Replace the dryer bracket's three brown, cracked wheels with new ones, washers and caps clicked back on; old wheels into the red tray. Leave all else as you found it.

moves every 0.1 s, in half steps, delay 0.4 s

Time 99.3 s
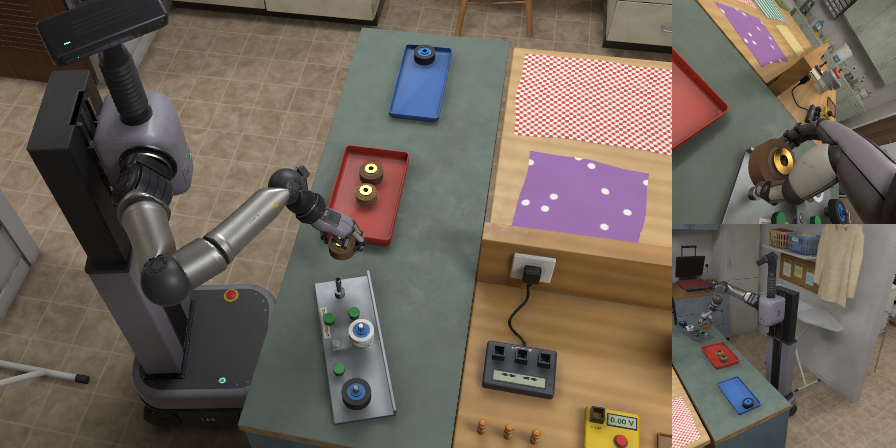C553 R480838491499600500597501475052t512508604i520572605m505573605r491536547e406791440

R519538599500494500500
R512528579
R508518550
R503508526501498498500
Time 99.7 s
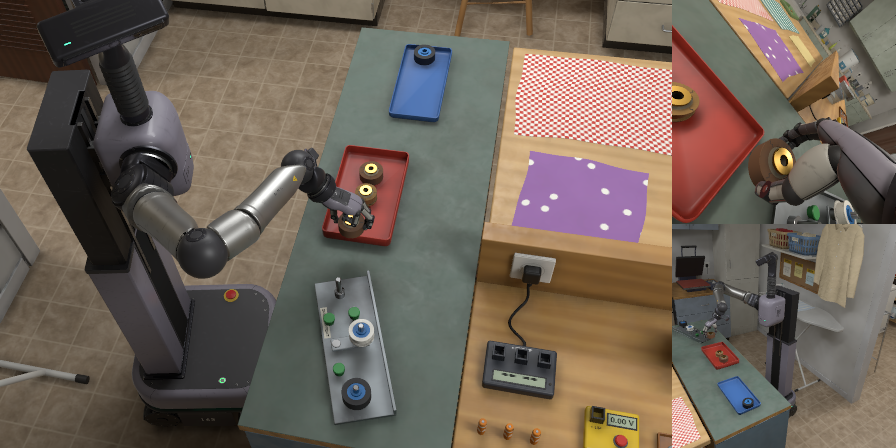C553 R485846510500600500598500479052t512508604i520572605m505573605r491536547e422787451

R501502511
hold
hold
R499516504
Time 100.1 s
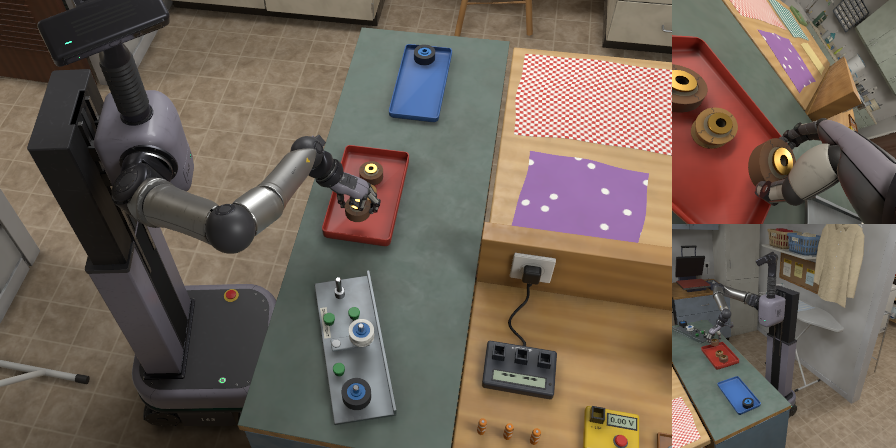C553 R487852524499600500598500481052t512508604i520572605m505573605r491536547e432786463

R500534506
R500550506
R501552504t502515499e513530504
R499544502e510528501
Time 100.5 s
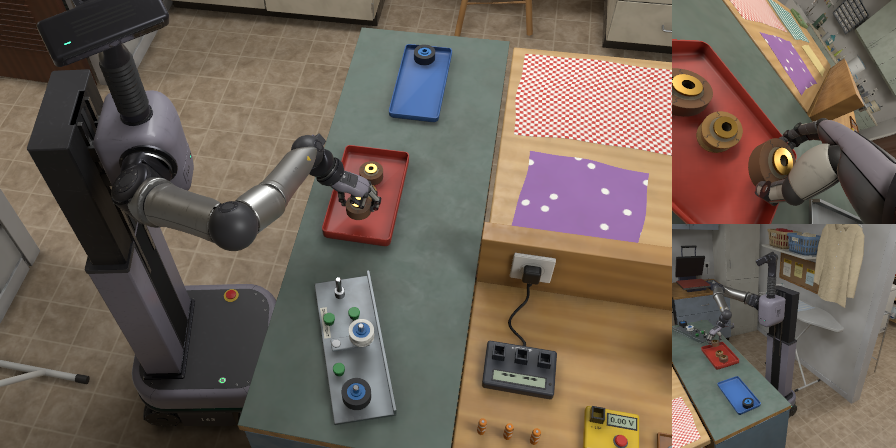C553 R488852525500600500598500482052t512508604i520572605m505573605r491536547e433786464

R498530501t501512500i499494500m500494500e506520500
R498516501t500504500i500498500m500498500
Rt499499500i500501500m500501500
Rt499498500i500502500m500502500
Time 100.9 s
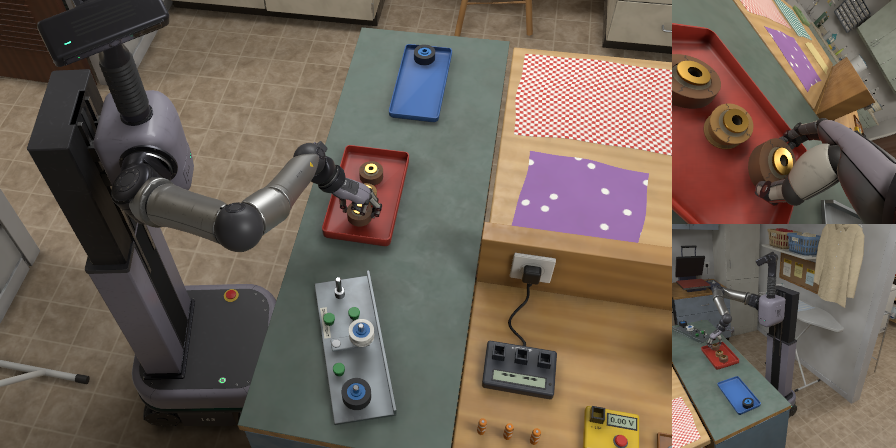C553 R488859526500600500598500482052t512508604i520572605m505573605r491536547e435789465

Rt499497500i500503500m500503500
Rt500496500i500504500m500504500
Rt500496500r500499504
R499498502m500501500
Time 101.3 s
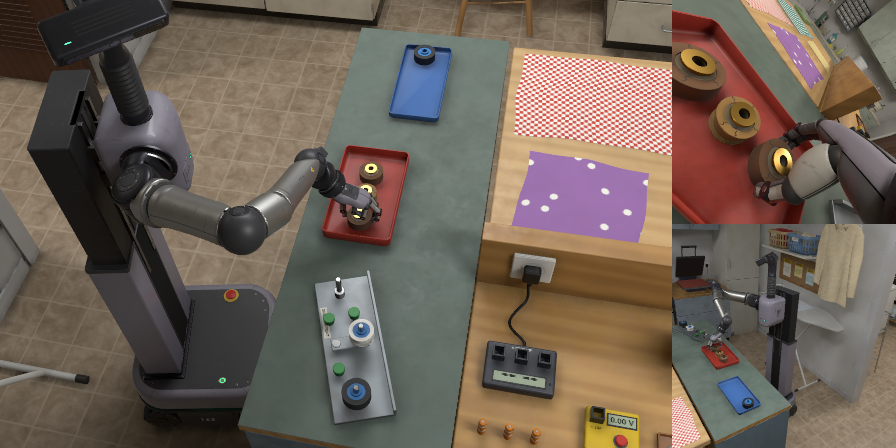C553 R488863526500600500598500482055t513506605i520573605m505574605r491536547e436792465

Rr500499505
Rr500499504
Rr500499504
hold
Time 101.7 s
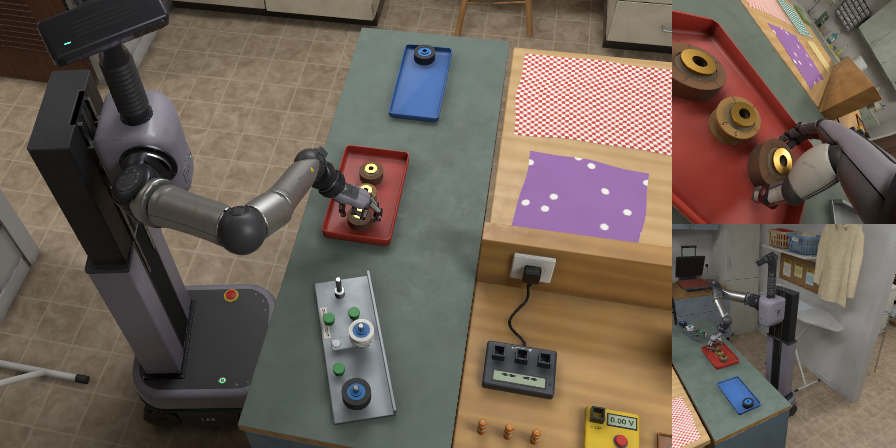C553 R488863526500600500598500482062t512502605i520577605m505578605r491535549e436792465

hold
R498476501
R500450506
R512424522500498500500
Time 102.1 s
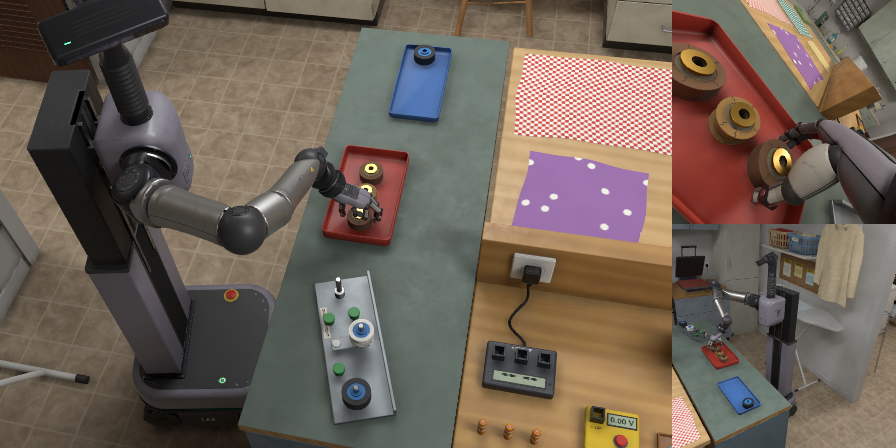C553 R488863526500600500598500482063t512501605i520577605m505577605r491534555e436792465

R528418546500496500500t500497500i500503500m500503500
R549440575500494500500
R563470598500492500500e544496590
R573494613500490500500e551514604
R576506616500490500500e548526612
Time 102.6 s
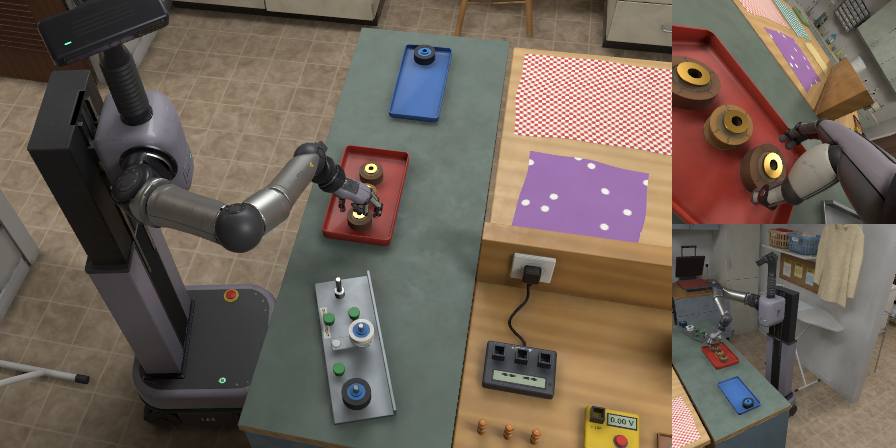C553 R488859526500600500598500482063t512501605i520577605m505577605r491534555e435789465

R574510616500490500500e541532616
R568512608501490498500
R555510589
R540506564501494498500
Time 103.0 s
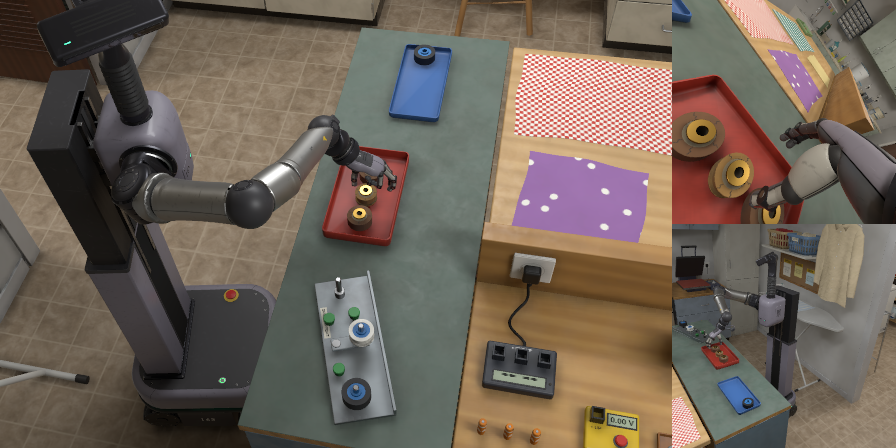C553 R498850540500600500599500486069t512498605i520580605m505580605r491534555e441786478

R523502536
hold
hold
R499500502
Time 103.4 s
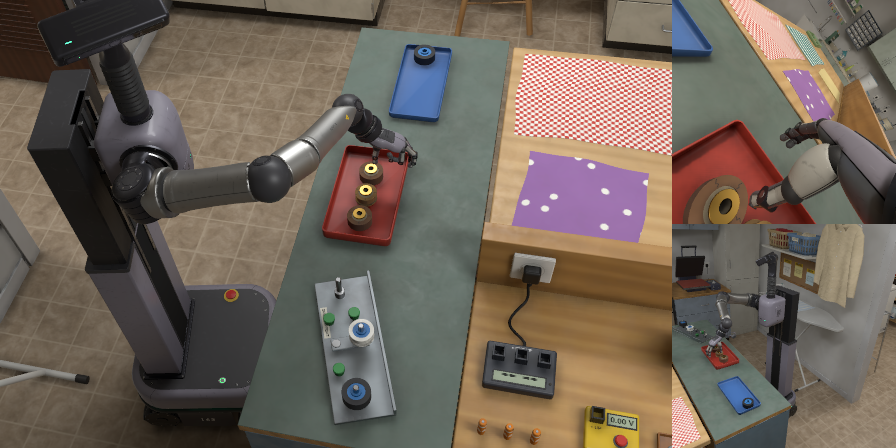C553 R508851556499600500600501491069t512498605i520580605m505580605r491534555e447791496

hold
hold
B500502500
B502509500
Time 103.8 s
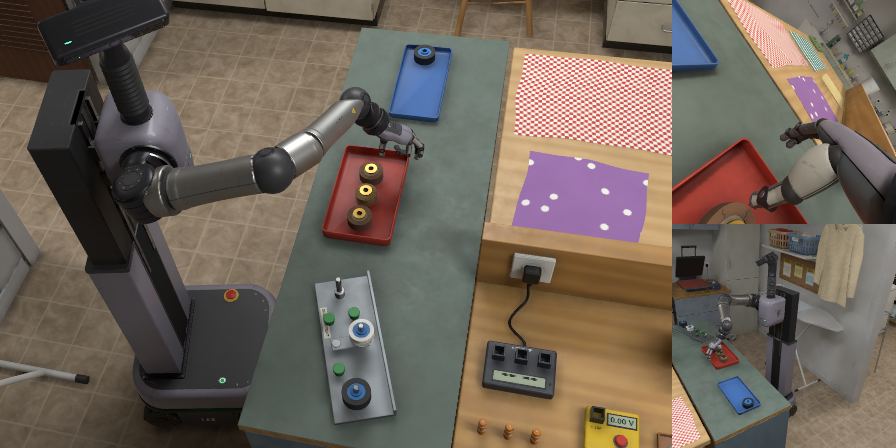C553 R513852562500600500600500493069t512498605i520580605m505580605r491534555e448793502

B504519500
B506529500
B508538501
B509547501
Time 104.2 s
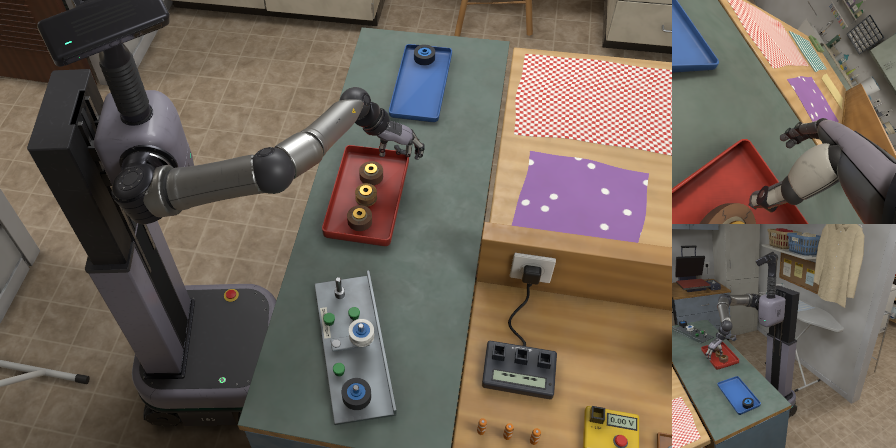C553 R513852563500600500600500493069t512498605i520580605m505580605r491534555e448793502

B511554501
B512560500
B513565500
B513569501
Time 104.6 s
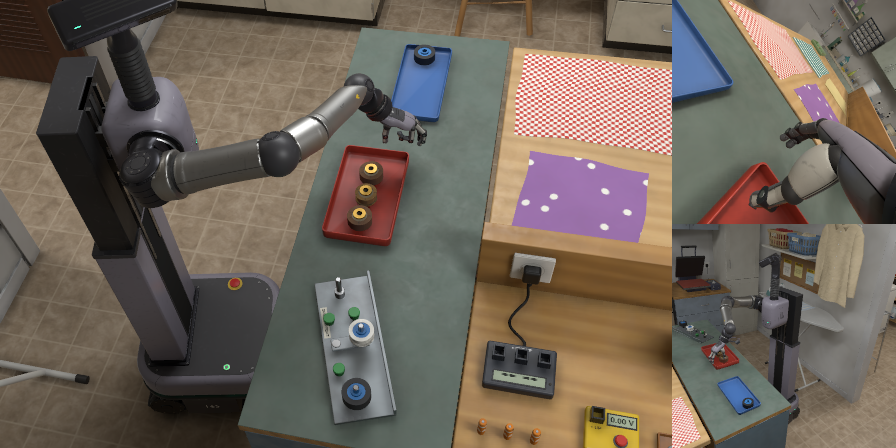C553 R515852573500600500600500493069t512498605i520580605m505580605r491534555e450793513

B514570501
R498498501 B514571501
B514570501
B514567501
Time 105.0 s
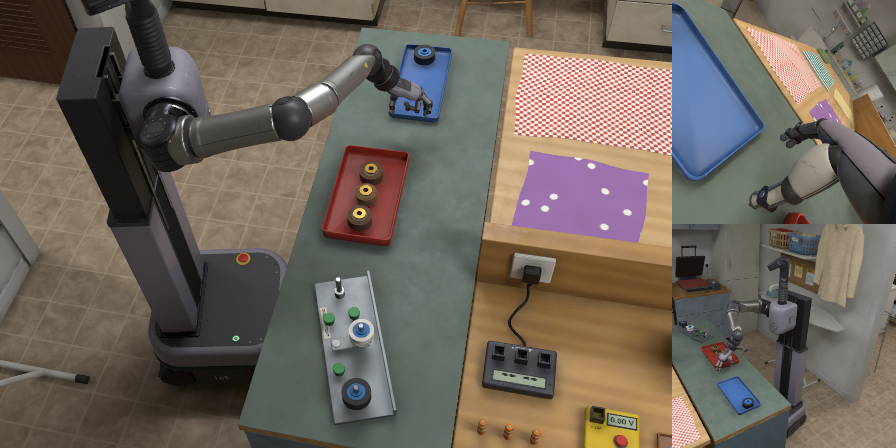C553 R520852601500600500600500493069t512498605i520580605m505580605r491534555e455793537

B513563501
B512558500
B510551500
B509543501
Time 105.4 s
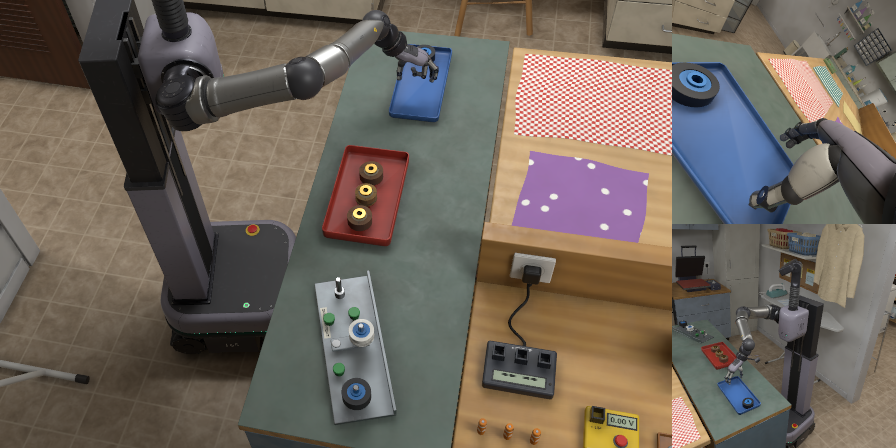C553 R525852627500600500600500494069t512498605i520580605m505580605r491534555e460793566

B507535501
B505525500
B503515500
hold
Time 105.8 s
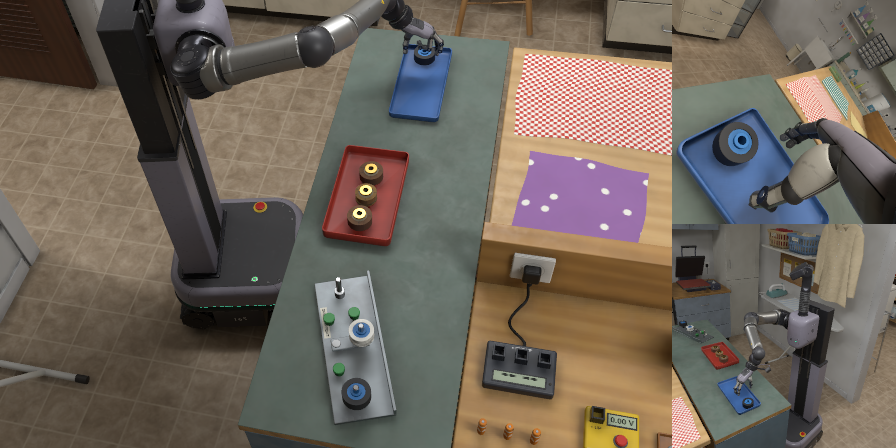C553 R530852655500600500600500494069t512498605i520580605m505580605r491534555e465793591

hold
hold
hold
hold
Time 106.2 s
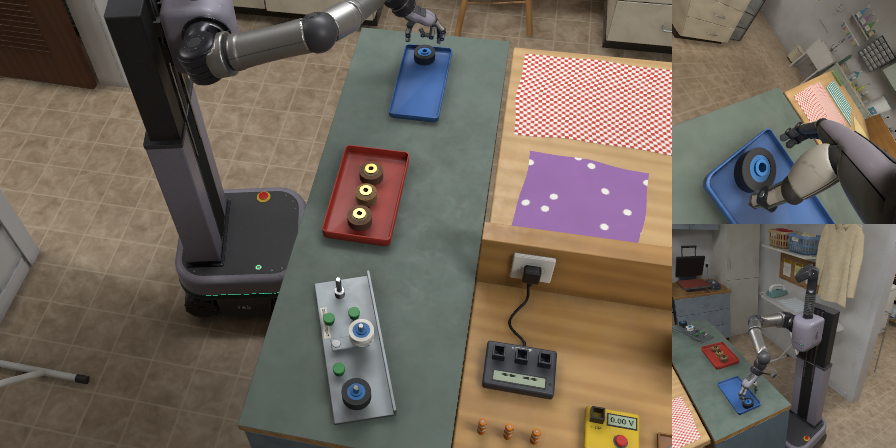C553 R532852664500600499600500494069t512498605i520580605m505580605r491534555e467793602

R501516502
R502532501
R502548499
R502552501
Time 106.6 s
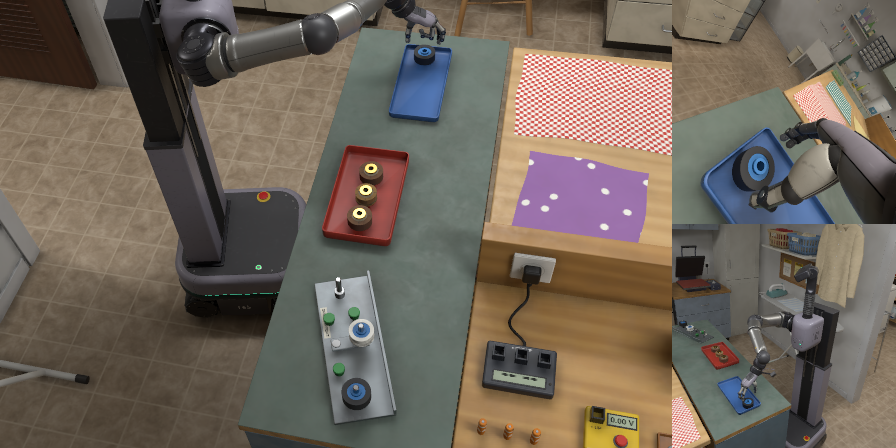C553 R532852663500600500600500494069t512498605i520580605m505580605r491534555e468793602

R499544502
R498532501
hold
hold
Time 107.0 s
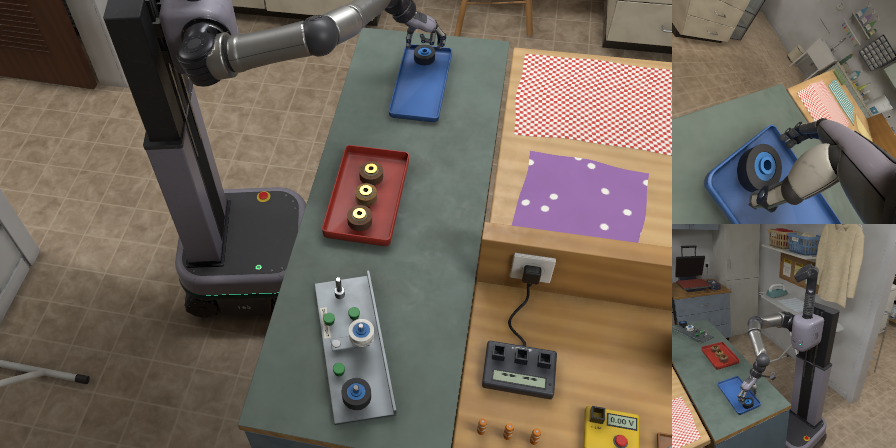C553 R533857663500600500600500494069t512498605i520580605m505580605r491534555e468795603

hold
Rt500503500i500496500m500496500
Rt500504500m500495500
Rt500504500i500496500m500495500
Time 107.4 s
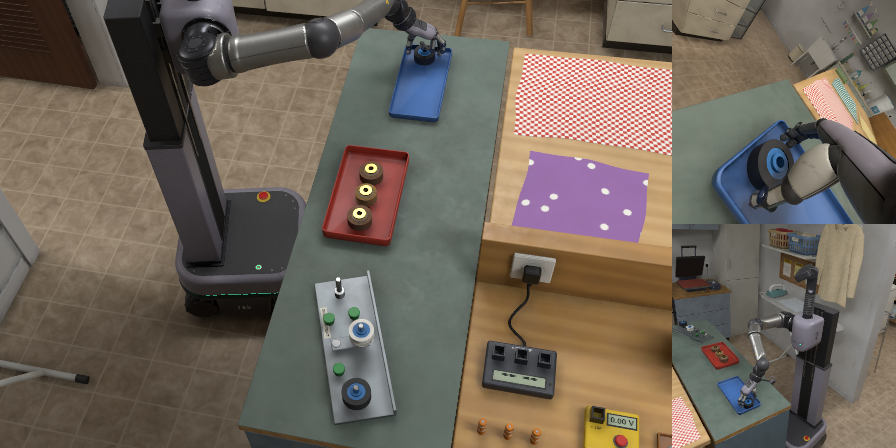C553 R533863663500600500600500494069t512498605i520580605m505580605r491534555e468798604

Rt500504500i500496500m500495500
Rt500504500i500496500m500495500
Rt500504500i500496500m500495500
Rt500504500i500496500m500495500
Rt500499500i500496500m500500499
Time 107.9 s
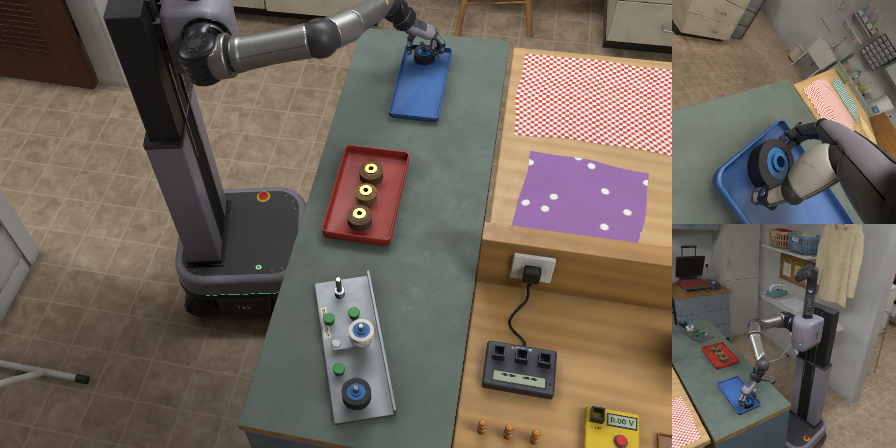C553 R533863663500600500600500494061t512502605i520576605m505576605r491534555e468798604

Ri500496500m500501500
Rt500504500i500499500m500498500
Rt501511500i500498500m500495500r500500499
Rt501517499i500495500m500492499r500500497
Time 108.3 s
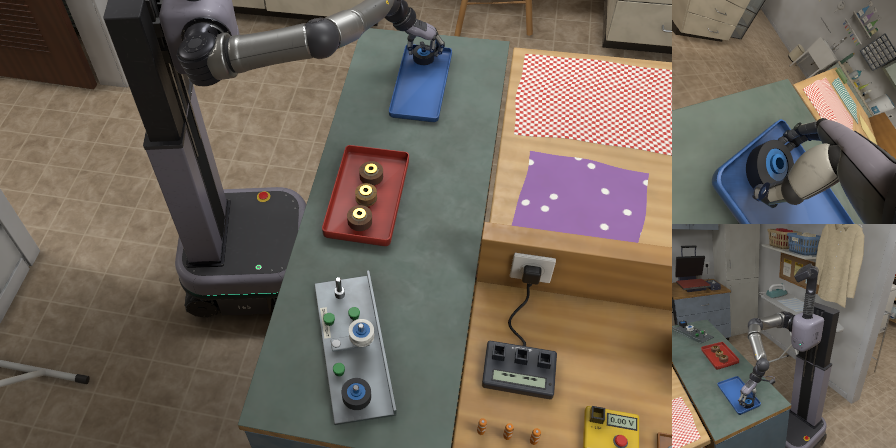C553 R533863663500600500600500494054t512505605i520571605m505571606r491534555e468798604

hold
Ri499493500m500491499
Ri499492499m500491498r500500498
Rr500500498
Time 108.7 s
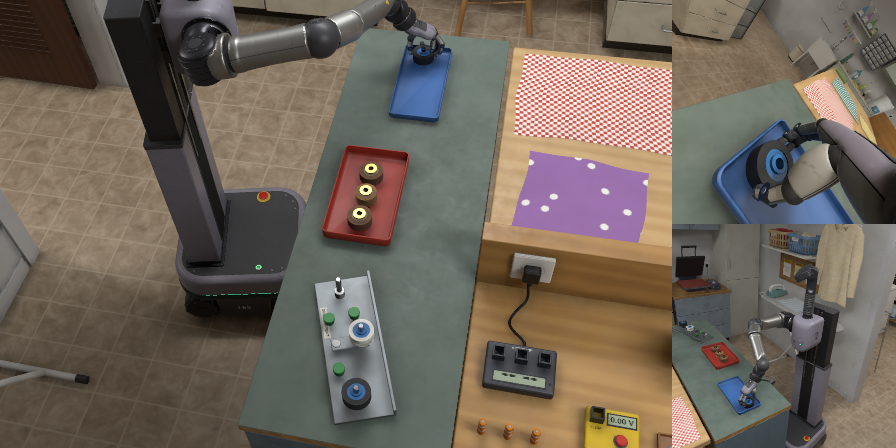C553 R533863663500600500600500494053t512505605i520570605m505571605r491534555e468798604

Rt500515499r500500498
Ri499494500m500492499r500501498
hold
Rr500501498
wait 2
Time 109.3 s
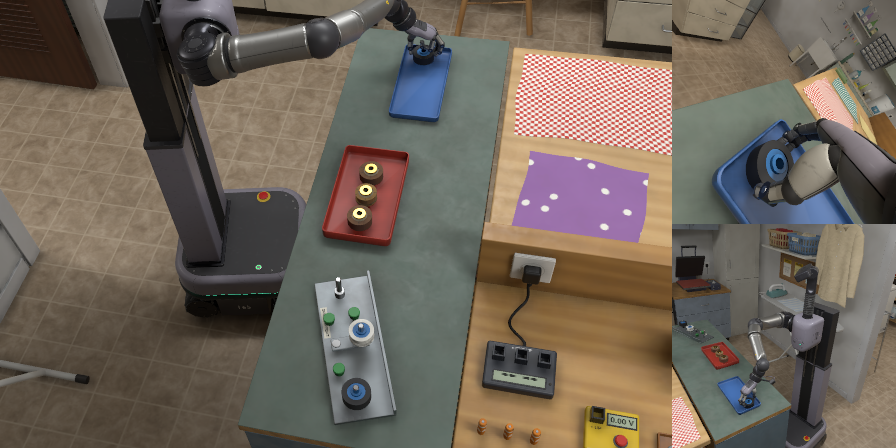C553 R533863663500600500600500494051t513506605i520569605m505570605r491534551e468798604

Rr500501499
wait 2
R498482499
R496462499e498488491
R496428499
R494404492
R482402463500502500500
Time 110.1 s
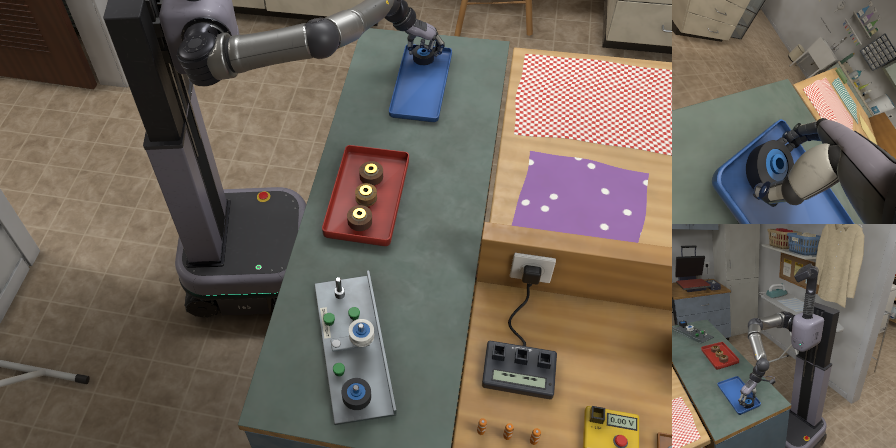C553 R533863663500600500600500494052t513506605i520570606m505571605r491536548e468798604

R466418430500506500500e480448419
R455446397500508500500
R449468381500508500500
R445482375500508500500
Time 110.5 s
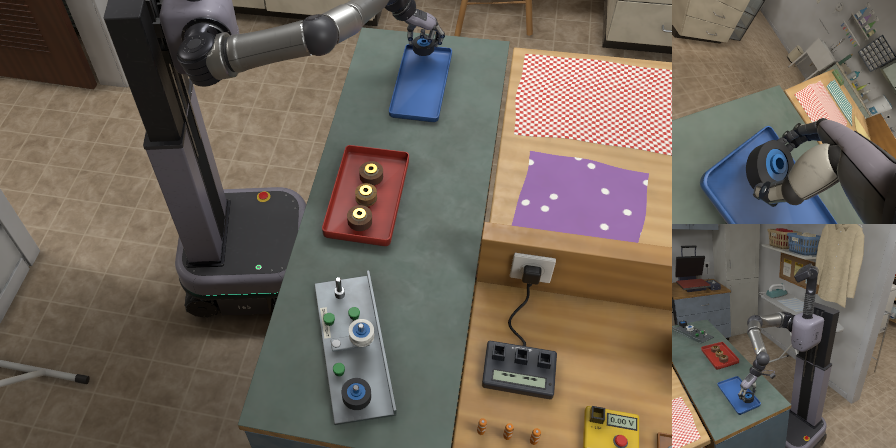C553 R532852663500600500600500494052t513506605i520570606m505571605r491536548e468794602

R443488375500510500500e449484381
R443490375500510500500e443494383
R443492373499510502500e437502388
R443492373499508502500e428506391
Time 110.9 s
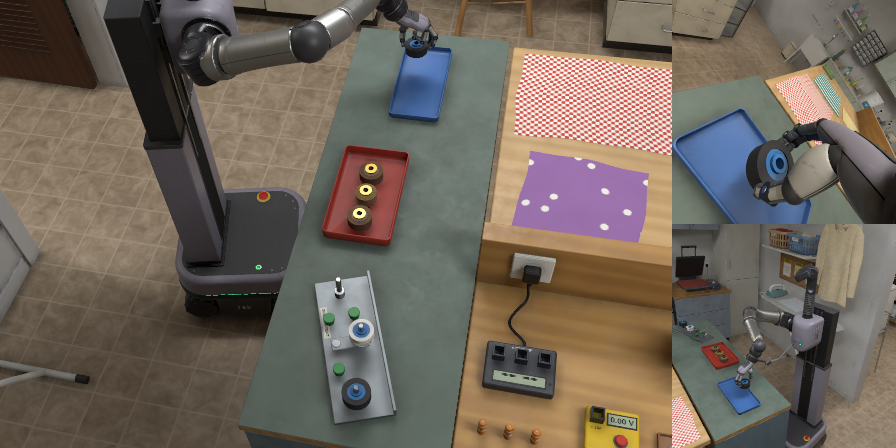C553 R526843646500600500599500490052t513506605i520570606m505571605r491536548e464786587

R445490375499508502500e420512395
R445490375498508501500e415522400
R445490375498510501500e409528407
R445490375498510501500
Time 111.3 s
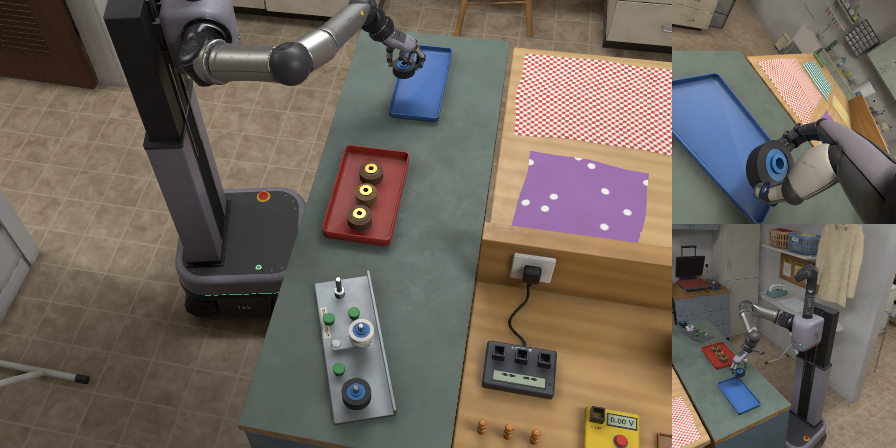C553 R517841626501600500599499485052t513506605i520570606m505571605r491536548e455784568

R444492377500510500500
R446492380500508500500
R449492389500508500500
R459492411499506502500
